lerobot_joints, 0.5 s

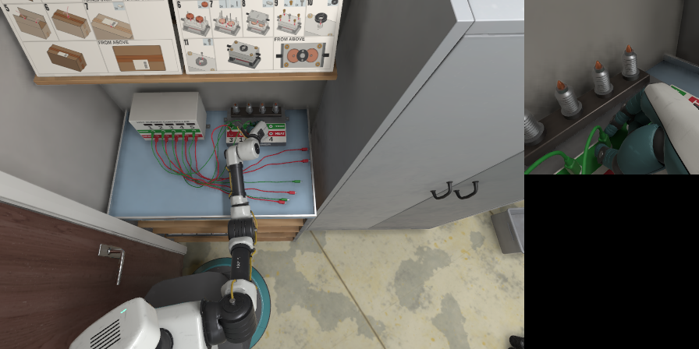R joints 48 7 56 -16 -49 83, 749 -342 963, 64 28 -71, 41 -91 2, 4, tips 18 34 124, 16 60 124, 7 45 63, -10 43 56, -22 42 51. Torso joints 354. Base. Camera 99 -282 2094, 34 -5 -94, -19 -98 -1
{"j1.pos": 47.7, "j2.pos": 7.0, "j3.pos": 56.0, "j4.pos": -16.2, "j5.pos": -49.2, "j6.pos": 82.6, "grip.pos": 4, "thumb_x.pos": 18.2, "thumb_y.pos": 33.7, "thumb_z.pos": 123.8, "index_x.pos": 16.2, "index_y.pos": 60.2, "index_z.pos": 124.4, "middle_x.pos": 6.8, "middle_y.pos": 45.0, "middle_z.pos": 62.6, "ring_x.pos": -10.4, "ring_y.pos": 43.0, "ring_z.pos": 56.1, "little_x.pos": -22.1, "little_y.pos": 41.9, "little_z.pos": 50.8, "t1.pos": 353.6, "forward.pos": 0.0, "left.pos": 0.0, "turn_left.pos": 0.0}

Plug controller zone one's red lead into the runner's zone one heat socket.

{"j1.pos": 43.7, "j2.pos": 8.9, "j3.pos": 78.8, "j4.pos": -14.8, "j5.pos": -76.1, "j6.pos": 59.9, "grip.pos": 9, "thumb_x.pos": 16.0, "thumb_y.pos": 29.6, "thumb_z.pos": 124.7, "index_x.pos": 15.6, "index_y.pos": 63.5, "index_z.pos": 125.5, "middle_x.pos": 5.9, "middle_y.pos": 43.8, "middle_z.pos": 71.0, "ring_x.pos": -10.3, "ring_y.pos": 40.7, "ring_z.pos": 62.6, "little_x.pos": -21.3, "little_y.pos": 39.8, "little_z.pos": 56.7, "t1.pos": 353.8, "forward.pos": -0.1, "left.pos": 0.1, "turn_left.pos": 0.0}
